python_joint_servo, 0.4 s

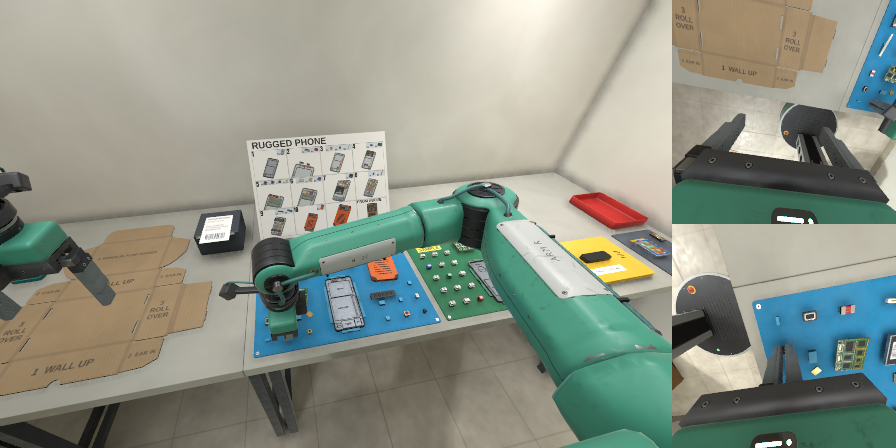R joints 85 16 -97 110 -98 84 4, 450 27 21, 0 1 -100, 100 1 0, 5. L joints 104 69 -82 125 -74 104 -122, 432 324 236, 0 0 -100, 0 -100 0, 110. Torso joints 604. Base. Camera 139 -15 554, 77 -15 -62, -19 -98 0
right.servo_j([1.479, 0.285, -1.691, 1.928, -1.710, 1.458, 0.077])
right.gripper.move(0.005)
left.servo_j([1.814, 1.210, -1.434, 2.190, -1.285, 1.813, -2.121])
left.gripper.move(0.110)
torso.move(0.604)
base.move(0.000, 0.000, 0.000)

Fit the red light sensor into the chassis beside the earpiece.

right.servo_j([1.488, 0.299, -1.684, 1.933, -1.700, 1.464, 0.066])
right.gripper.move(0.006)
